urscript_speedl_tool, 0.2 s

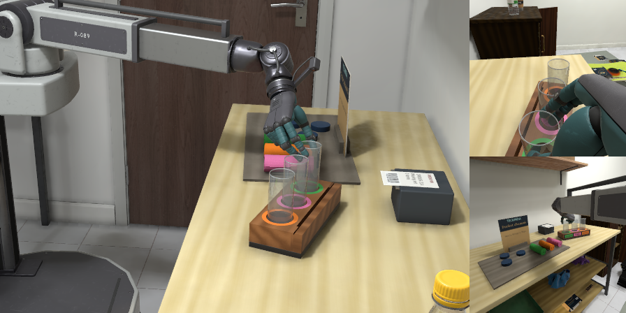R 161 531 1353, 52 79 -31, -51 -1 -86, 42, tips 15 15 122, 23 73 123, 6 72 123, -8 28 65, -17 31 56. Base. Camera 668, 1 38 93, 100 -2 0

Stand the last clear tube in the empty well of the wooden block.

speedl(in_tool([0.010, -0.008, -0.009, 0.00, 0.00, 0.00]), a=5)
rq_move(138)
set_thumb([0.000, -0.025, 0.000])
set_index([-0.001, 0.015, 0.000])
set_middle([0.000, 0.015, 0.000])
set_ring([-0.004, 0.000, 0.008])
set_little([0.000, 0.000, 0.000])
set_base([0.000, 0.000, 0.00])
